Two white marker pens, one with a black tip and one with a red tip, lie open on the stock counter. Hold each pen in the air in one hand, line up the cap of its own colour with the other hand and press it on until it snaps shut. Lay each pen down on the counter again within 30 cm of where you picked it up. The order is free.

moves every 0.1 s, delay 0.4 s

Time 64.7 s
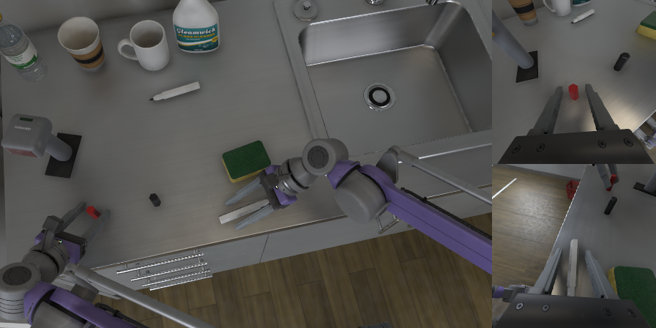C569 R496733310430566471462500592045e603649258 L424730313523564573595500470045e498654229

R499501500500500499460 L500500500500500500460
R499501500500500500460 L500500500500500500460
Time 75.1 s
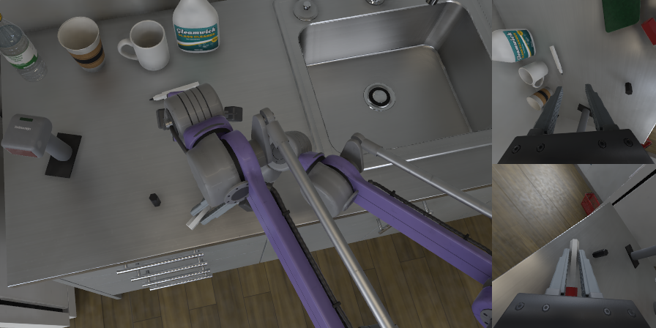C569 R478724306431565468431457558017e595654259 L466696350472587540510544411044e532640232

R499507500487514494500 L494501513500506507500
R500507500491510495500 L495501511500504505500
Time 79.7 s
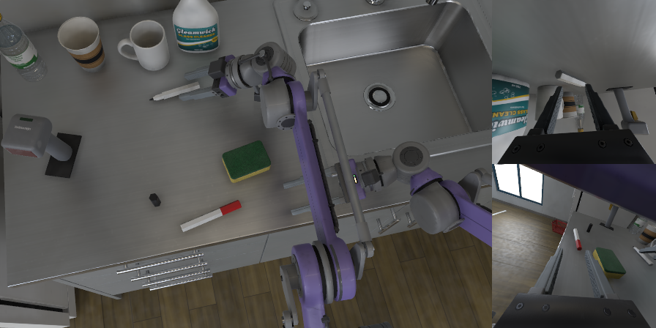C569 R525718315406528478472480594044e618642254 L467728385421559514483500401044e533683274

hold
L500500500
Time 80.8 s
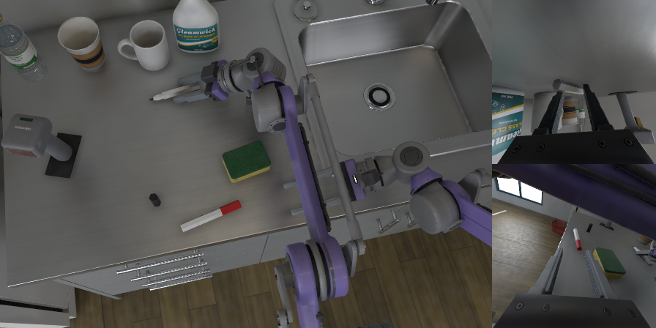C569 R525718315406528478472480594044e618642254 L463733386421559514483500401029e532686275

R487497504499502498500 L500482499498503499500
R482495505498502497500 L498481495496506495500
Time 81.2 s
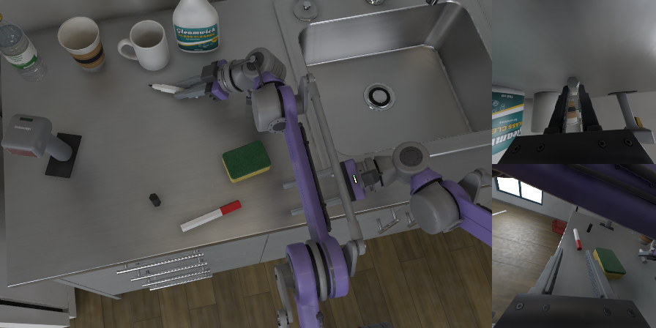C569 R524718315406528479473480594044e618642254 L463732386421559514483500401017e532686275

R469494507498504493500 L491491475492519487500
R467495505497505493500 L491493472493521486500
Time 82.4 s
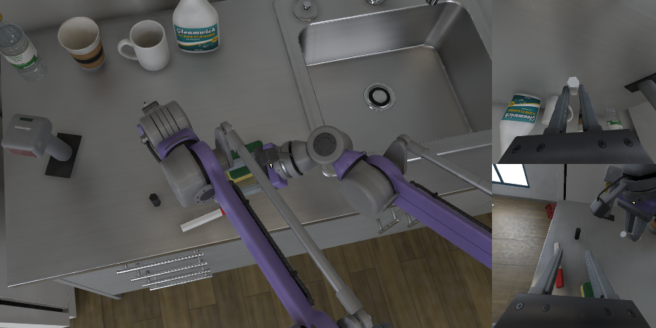C569 R485713320416552486481497598044e605647256 L454718358478584550415509448017e523649242

R475503499499499497500 L486497475512519508500
R482507498500499498500 L487498478510515509500
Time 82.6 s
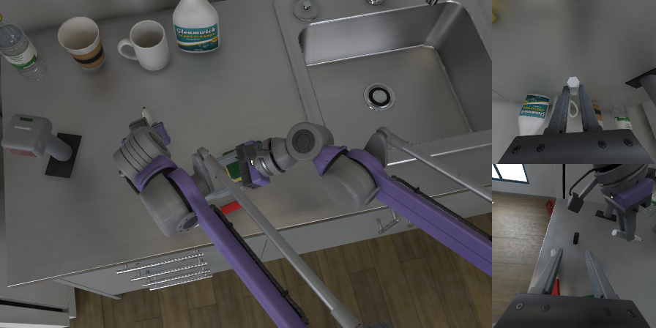C569 R477712320418555485481498598044e601650258 L451717352488579560407513465017e522645236

R488511498 L489498481508512508500
R493510499 L493499486506508506500
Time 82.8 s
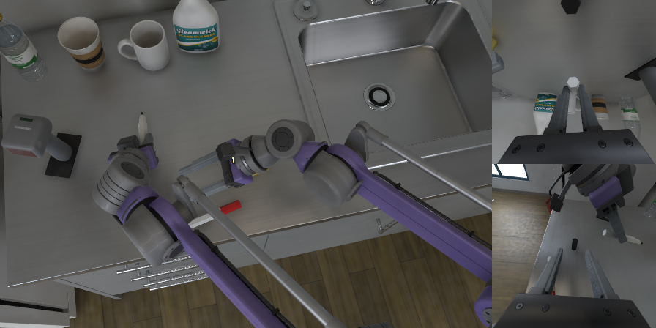C569 R470712319420558484480499598044e596654260 L448715345496572569402511482017e522643232

R495507499 L494500490504505504500
hold
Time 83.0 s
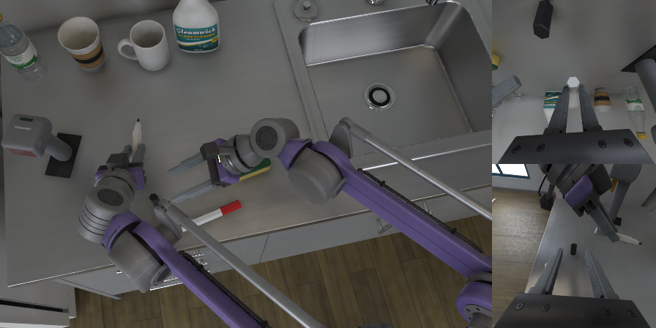C569 R465713319422560483479500598044e591658261 L445715340501566575400506496017e520643230

R499501499 L499500499500501501500
hold
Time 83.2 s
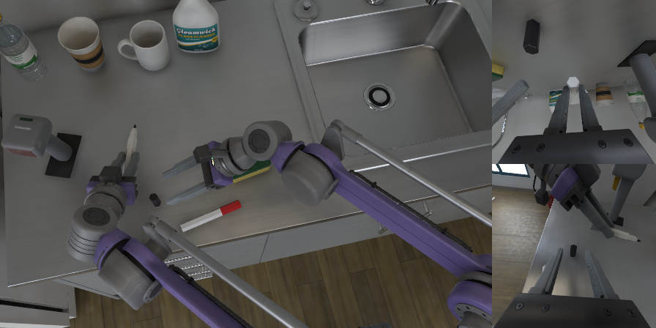C569 R463716319422560483478500598044e589660262 L443714336503561579400500504017e519642228

hold
R494509499
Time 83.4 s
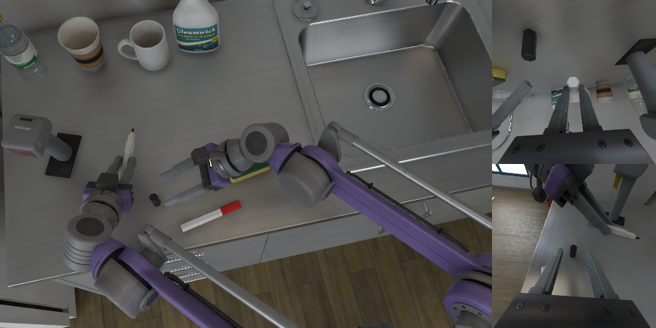C569 R462717319422560483478500598044e588661262 L442714334504560580400498506017e518642228

R487518497
R484520497
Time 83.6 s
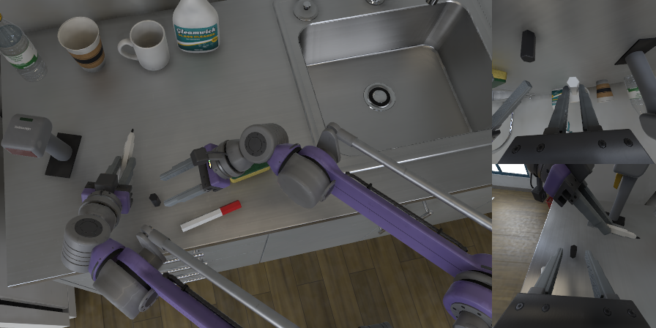C569 R462717318422560483478500598044e588661262 L442714334504560580400497507017e518642227

R486519497500501500500 L500500500
R489516498
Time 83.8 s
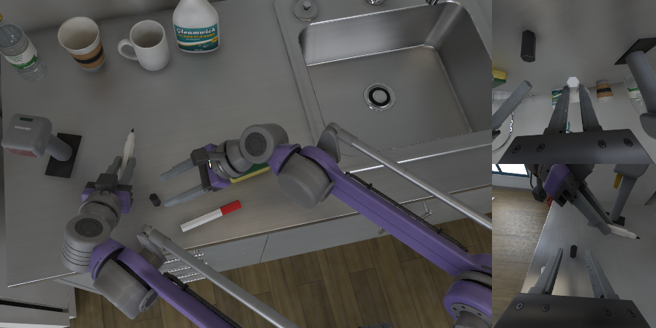C569 R461718318422560483479500598044e588661262 L442714334504560580400497507017e518642227

R491512498
R493509498
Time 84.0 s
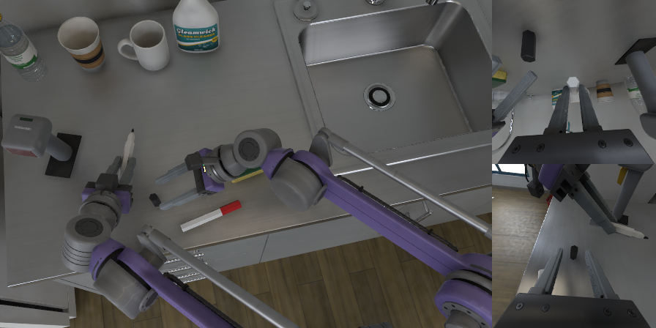C569 R458722317422560483478500598044e586663263 L442714334504560580400497507017e518642227

R495507499
R497504500
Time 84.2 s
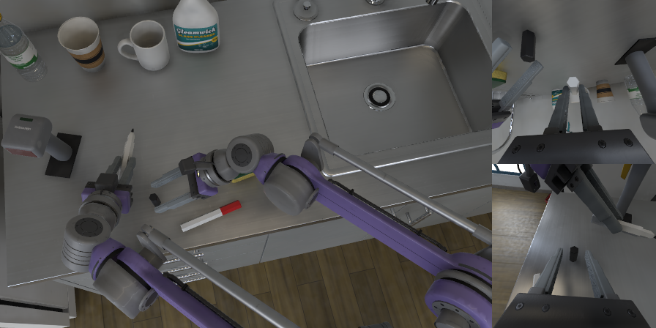C569 R455726317421560483479500598044e584666264 L442714334504560580400497507017e518642227

hold
hold
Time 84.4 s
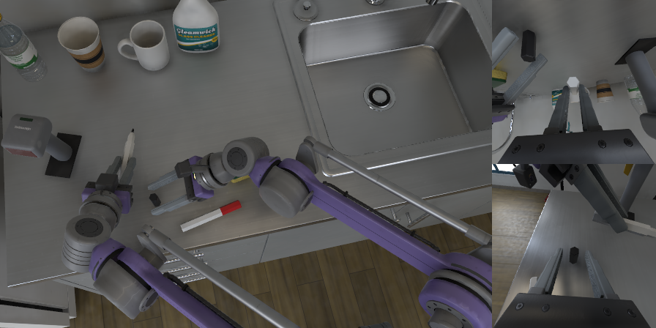C569 R454728317421559483479500598044e582668264 L442714334504560580400497507017e518642227

hold
R501500500500500500460
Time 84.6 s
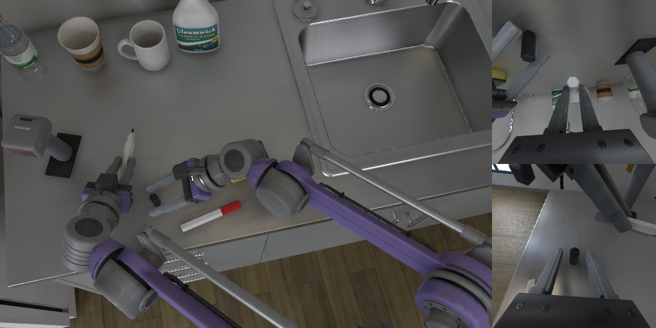C569 R452730316421560483479500598044e581669264 L442714334504560580400497507017e518642227

R501500500500500500460
R500500500500500500460
R500500500500500500464
hold
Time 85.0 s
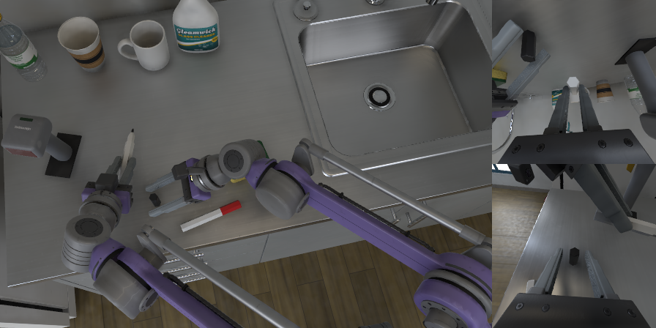C569 R452730316421560483479500598044e581669264 L442714334504560580400497507017e518642227

hold
R500495500
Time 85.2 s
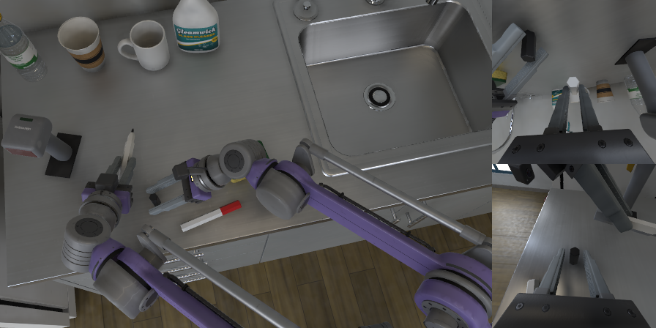C569 R452730316421560483479500598036e581669264 L442714334504560580400497507017e518642227

R500485500498501500500
R501480502494503499500
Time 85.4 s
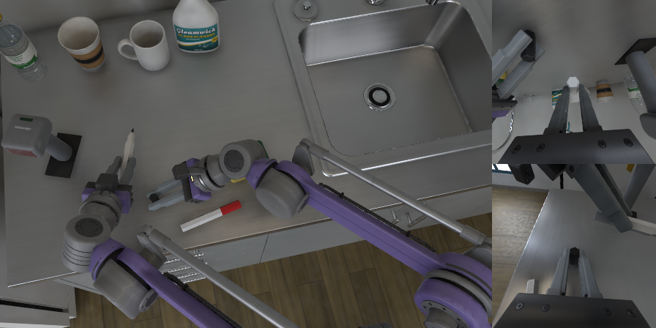C569 R452730316421560483479500598016e581669264 L442714334504560580400497507017e518642227

R503481505489506499500
R505484511483508499500 L501500499
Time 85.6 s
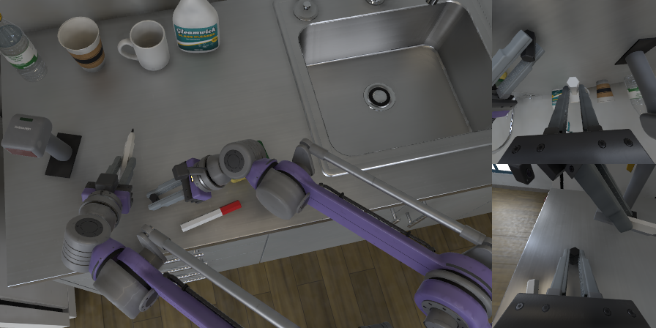C569 R452730316421560483479500598015e581669264 L442714334504560580400497507017e518642227

R507487516478510499500 L501501496500499499500
R508489518475510500500 L503502491499498499500
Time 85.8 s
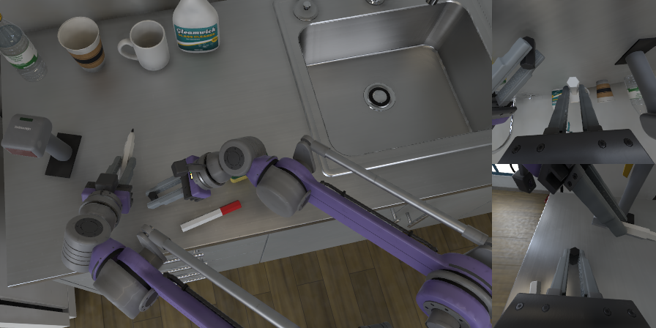C569 R452727316421559483480501598015e581669264 L442714334504560580400497507017e518642227

R509490517474510501500 L505502485498497498500
R508490516474510502500 L507502480500497498500
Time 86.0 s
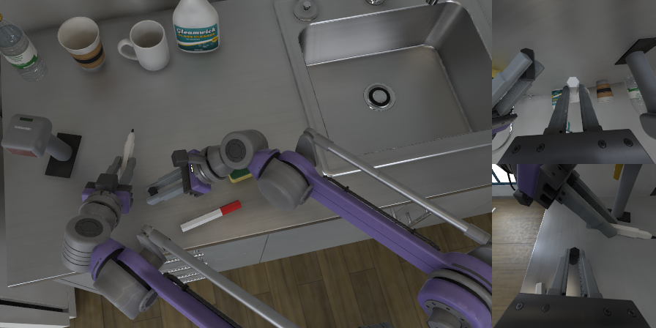C569 R453723317421559482484509598015e582668264 L442714334504560580400497507017e518642227

R507491516474510503500 L509502476503500497500
R507492516473509503500 L510502476506505497500
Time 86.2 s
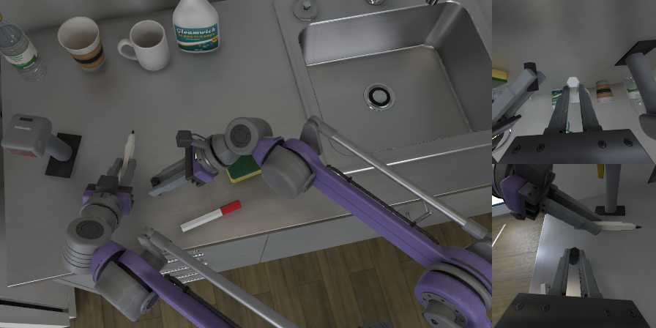C569 R455719322420555477494530595015e582671267 L442715333504560580400498506017e519642227

R507491516473508503500 L510501479508508498500
R506491516474508504500 L511499484509510499500
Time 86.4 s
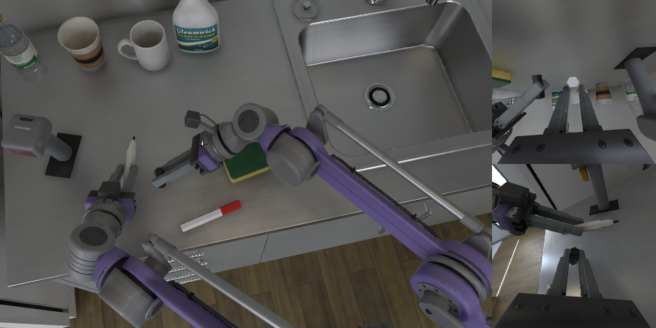C569 R457717326418550473500549587015e582674270 L443715329503561579400499504017e521641225

R506491517474507504500 L512498489509511499500
R503492514476506504500 L512498492508509499500
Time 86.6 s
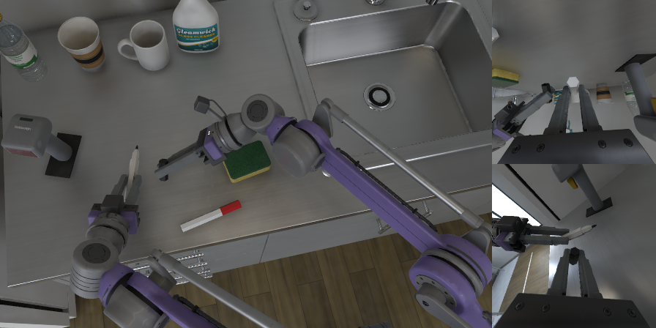C569 R458715329414542469505566575015e583677273 L446716323505558581400501505017e523639223

R497494511480505503500 L511498494506508499500
R493495506485503503500 L508498496505506500500
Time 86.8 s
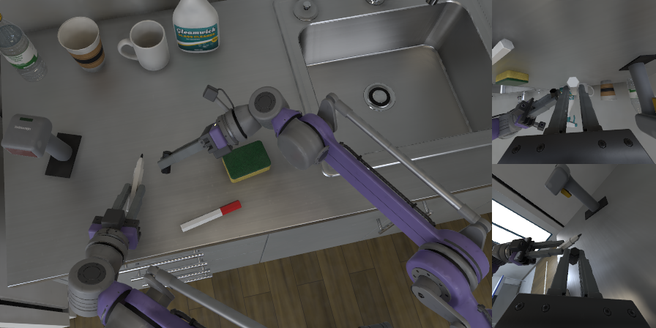C569 R459713332412536467507577563015e584680275 L447716320509554584400502510017e522639222

R492496503490502502500 L506499497503504500500
R494498501494501501500 L504499498502503500500
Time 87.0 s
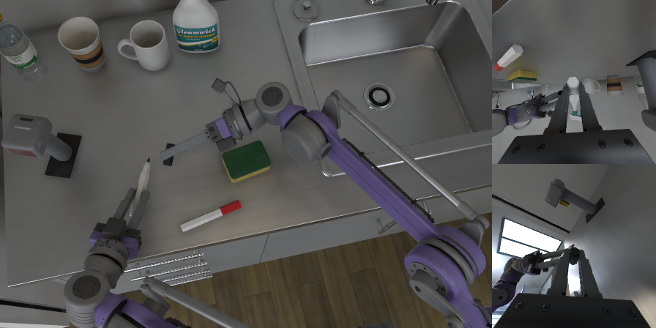C569 R461711336409524466508590542015e584684278 L451715317518546587402501520017e521639222

hold
hold
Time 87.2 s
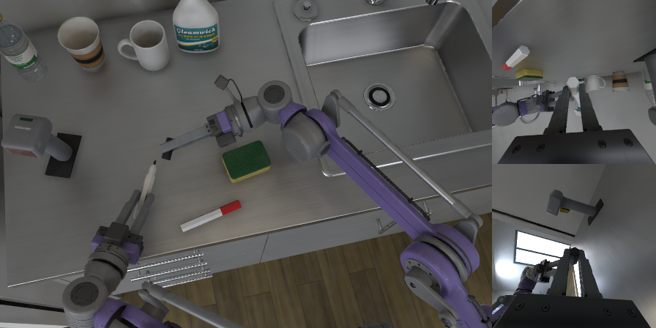C569 R460710338408519466508595531015e584687279 L453715316522543588403501524017e520640222

R500500500
hold
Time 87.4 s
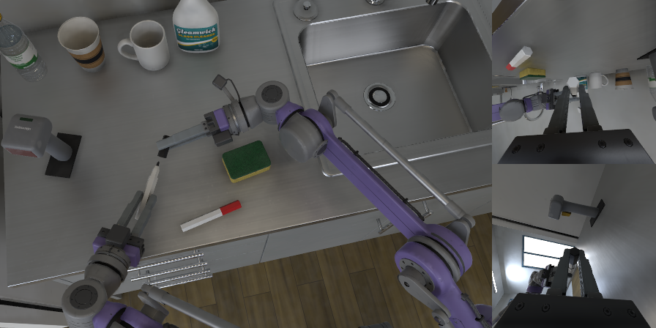C569 R459709339407514466506597523015e583691280 L454715315525541588404500527017e519640222

R500500498500501499500
R500501495499502498500
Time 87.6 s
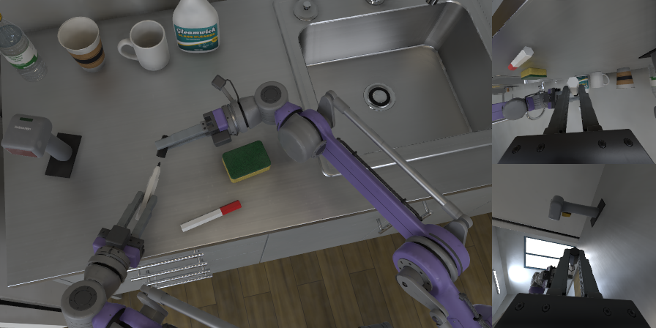C569 R458709339407513466506598521015e582692280 L454714315526540588404500528017e519640222

R499502491500502497500
R498503489
R497503488
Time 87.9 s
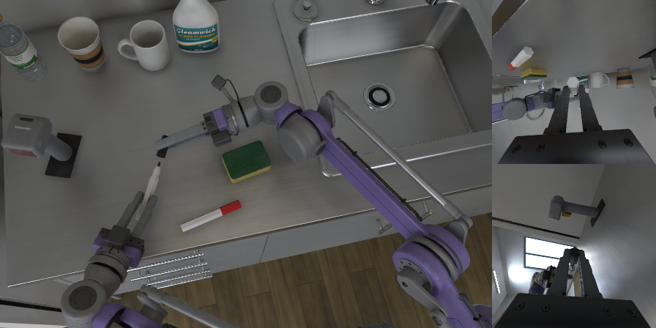C569 R458709339407513466506598521015e582692280 L454714315526540588404500528017e519640222

R496503488
R496503487
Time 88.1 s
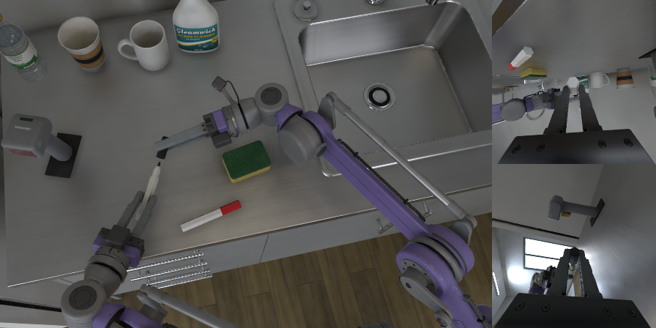C569 R458709338407514467507598521015e583688279 L454714315526540588404500528017e519640222

R496503487
R496503488
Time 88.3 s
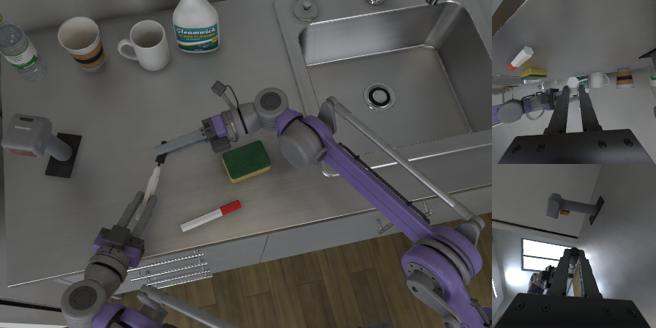C569 R458710335407516468510597521015e583684277 L454714315526540588404500528017e519640222

R497503490
R497502489
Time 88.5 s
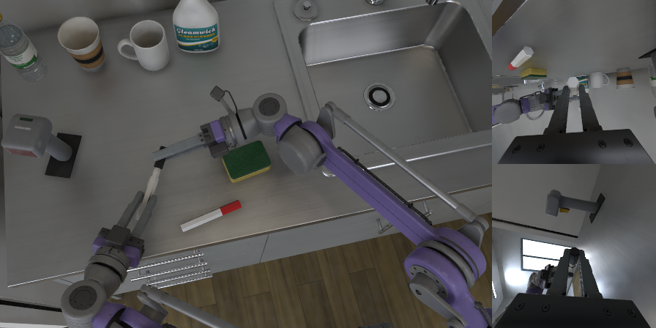C569 R457710333406516468510597521015e584682276 L454714315526540588404500528017e519640222

R496503487
R495503485
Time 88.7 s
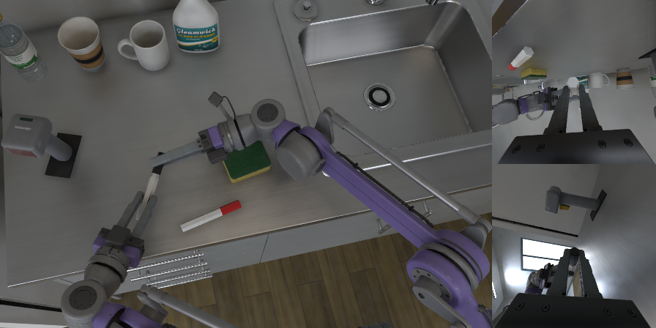C569 R456711330407516468509597521015e583680275 L454714315526540588404500528017e519640222

R494503485
R494503486
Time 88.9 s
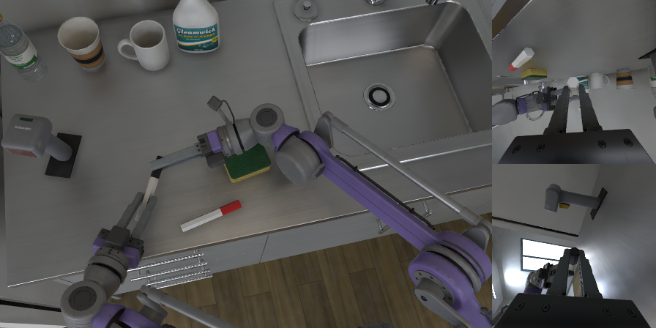C569 R456712329406516469510597520015e584678274 L454715314526541588404500528017e519640222

hold
R495502487
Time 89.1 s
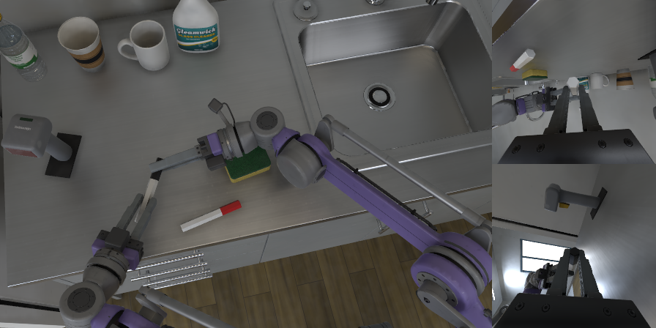C569 R455712328406515470509597520015e584677273 L454715314526542587404500529017e519640222

hold
hold
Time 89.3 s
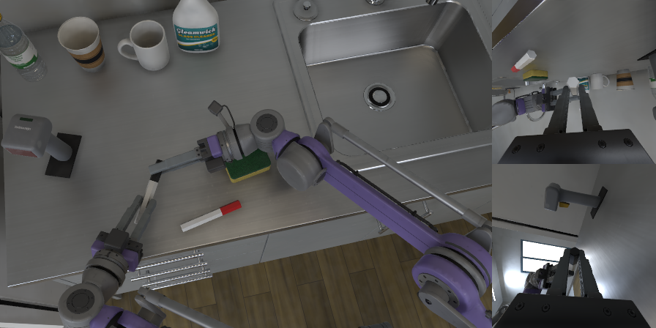C569 R455712327406515471509598520015e584676273 L454715313526542587404500529017e519640222

R496502492 L502498507502499499500
R498501496500498499500 L502499505501499499500
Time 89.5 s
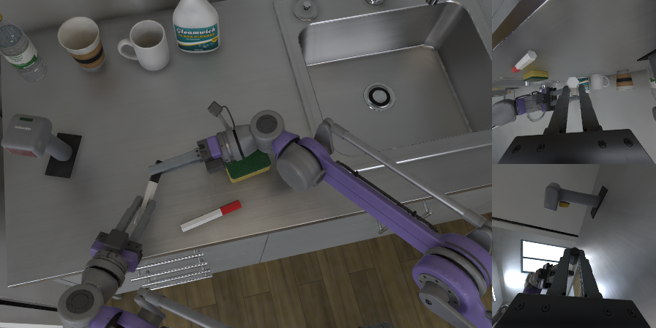C569 R455712327406515471509598520015e584676273 L454715313526542587404500529017e519640222

R499501500500500500500 L501500503500500500500
R500500501 L500500501
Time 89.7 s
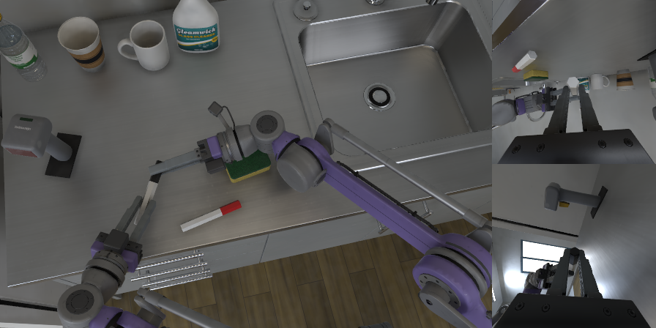C569 R455712327406515471509598520015e584676273 L454715313526542587404500529017e519640222

R500500502 L500500500
hold
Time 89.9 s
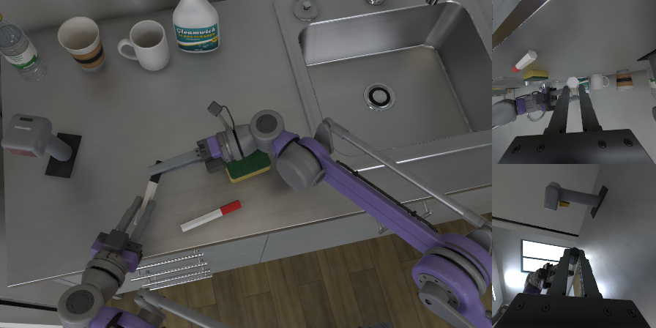C569 R455712326406515470509598520015e584676273 L454715313526542587404500529017e519640222

hold
hold
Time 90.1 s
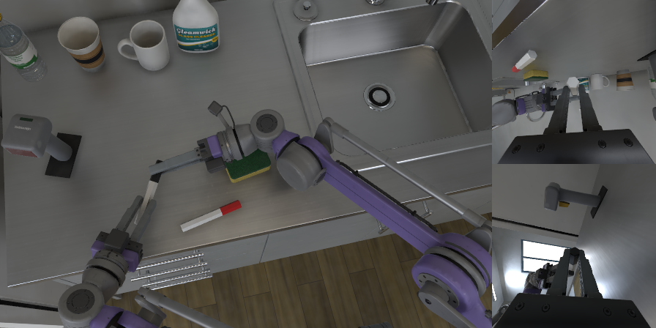C569 R455712327406515470509598519015e584676273 L454715313526542587404500529017e519640222

R500500501501501500529
hold
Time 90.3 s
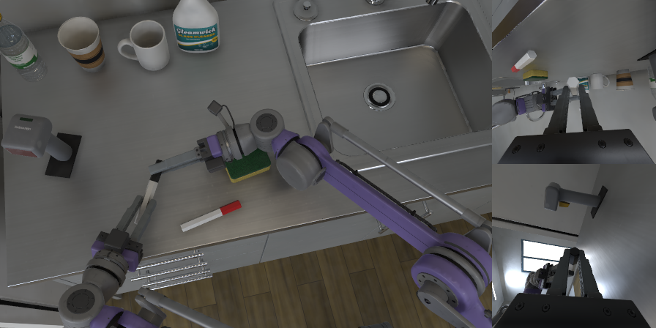C569 R455712327406515470509598520015e584677273 L454715313526542587404500528017e519640222

hold
hold
hold
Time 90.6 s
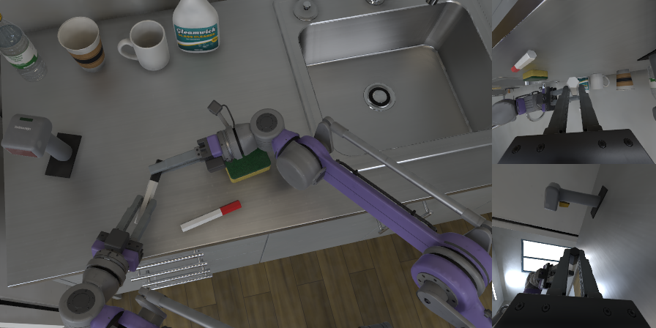C569 R455712327406515470509598520015e584677273 L454715313526542587404500528017e519640222

hold
R504499501 L497501505499499501500
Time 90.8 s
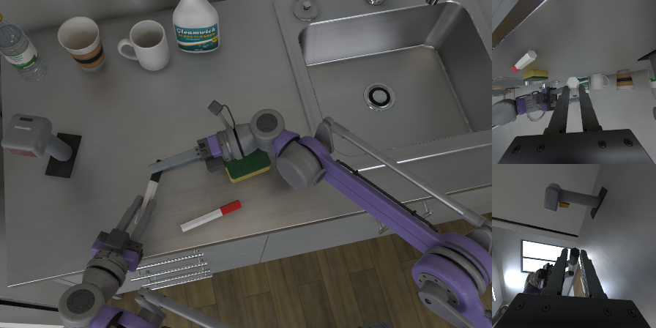C569 R455712327406515471509598520031e584676273 L454715313526542587404500529017e519640222

R512498503 L491503513496497501500
R521496506500499499500 L494509523493496502500
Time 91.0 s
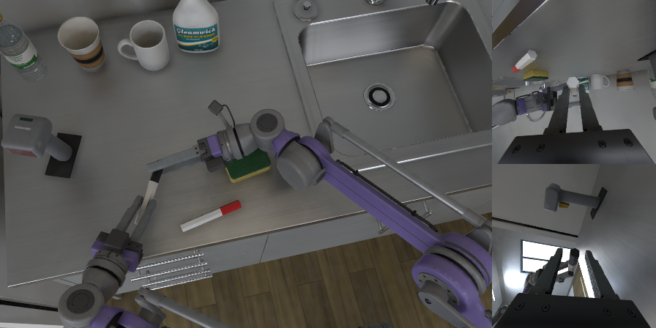C569 R455712327406515471509597520044e584676273 L454715313526542587404500529017e519640222

R528494508501497497500 L504518530490497503500
R531487509501496497500 L509523529490499503500
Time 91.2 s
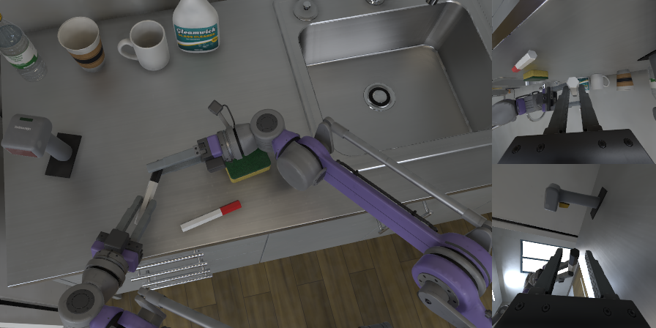C569 R455712327406515471509597520044e584676273 L454715313526542587404500529017e519640222

R530479508501498498500 L508524521492502502500
R526477507500500500500 L505521512495503501500
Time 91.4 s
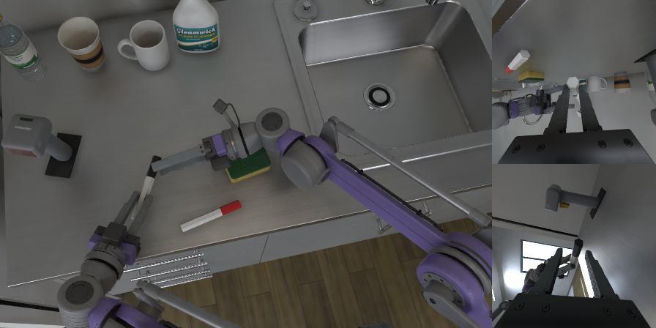C569 R459711328406515471510597520044e585675273 L452716317523546586403500526017e518641222

R521479506499502502500 L502518504
R516484506499502503500 L501515500499501500500
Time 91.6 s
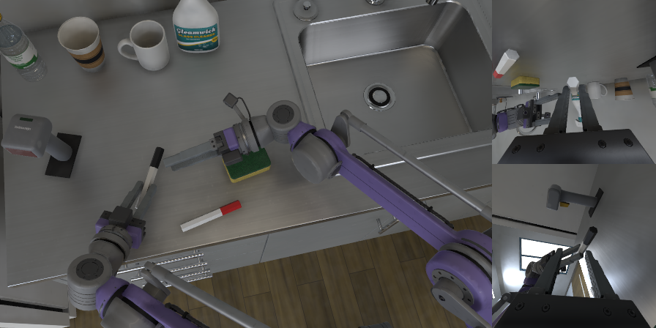C569 R464710330406517469511597521044e588672273 L453719322521551583403500525017e518641225

R511490505499502502500 L500512500
R506495503 L500508500
